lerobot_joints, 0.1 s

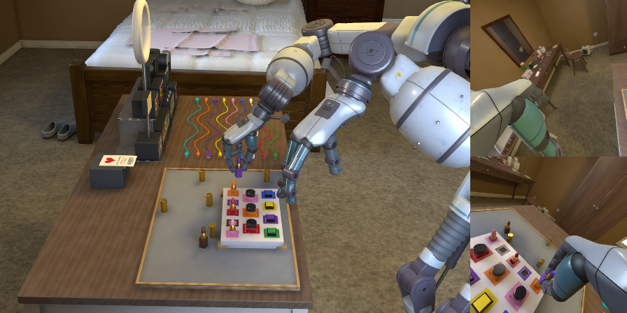R joints 75 72 -69 121 39 -64 66, 644 -350 132, 1 0 -100, 99 -14 1, 3, tips 21 41 153, 24 75 154, 9 55 79. L joints 97 48 -52 109 51 -105 63, 749 258 432, 0 0 -100, -94 -34 0, 119, tips 22 14 152, 30 -130 154, 6 -130 154. Torso joints 487. Camera 1245 1068 962, -34 -82 -46, -93 38 2
{"right_j1.pos": 75.0, "right_j2.pos": 72.4, "right_j3.pos": -69.1, "right_j4.pos": 121.5, "right_j5.pos": 39.1, "right_j6.pos": -64.0, "right_j7.pos": 66.0, "right_grip.pos": 3, "right_thumb_x.pos": 21.5, "right_thumb_y.pos": 40.8, "right_thumb_z.pos": 152.5, "right_index_x.pos": 24.0, "right_index_y.pos": 74.8, "right_index_z.pos": 154.2, "right_middle_x.pos": 9.1, "right_middle_y.pos": 54.6, "right_middle_z.pos": 79.2, "left_j1.pos": 97.3, "left_j2.pos": 47.9, "left_j3.pos": -52.4, "left_j4.pos": 109.0, "left_j5.pos": 51.3, "left_j6.pos": -105.3, "left_j7.pos": 63.0, "left_grip.pos": 100, "left_thumb_x.pos": 21.6, "left_thumb_y.pos": 13.5, "left_thumb_z.pos": 151.9, "left_index_x.pos": 29.9, "left_index_y.pos": -129.7, "left_index_z.pos": 153.6, "left_middle_x.pos": 5.8, "left_middle_y.pos": -130.2, "left_middle_z.pos": 154.5, "t1.pos": 486.7}

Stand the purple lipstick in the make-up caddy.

{"right_j1.pos": 75.0, "right_j2.pos": 66.8, "right_j3.pos": -68.6, "right_j4.pos": 120.4, "right_j5.pos": 34.7, "right_j6.pos": -73.7, "right_j7.pos": 75.2, "right_grip.pos": 0, "right_thumb_x.pos": 23.0, "right_thumb_y.pos": 51.9, "right_thumb_z.pos": 149.0, "right_index_x.pos": 25.7, "right_index_y.pos": 64.2, "right_index_z.pos": 150.7, "right_middle_x.pos": 9.1, "right_middle_y.pos": 55.4, "right_middle_z.pos": 78.8, "left_j1.pos": 97.3, "left_j2.pos": 47.9, "left_j3.pos": -52.4, "left_j4.pos": 109.0, "left_j5.pos": 51.3, "left_j6.pos": -105.2, "left_j7.pos": 63.0, "left_grip.pos": 100, "left_thumb_x.pos": 21.6, "left_thumb_y.pos": 13.5, "left_thumb_z.pos": 151.9, "left_index_x.pos": 29.9, "left_index_y.pos": -129.7, "left_index_z.pos": 153.6, "left_middle_x.pos": 5.8, "left_middle_y.pos": -130.2, "left_middle_z.pos": 154.5, "t1.pos": 486.7}
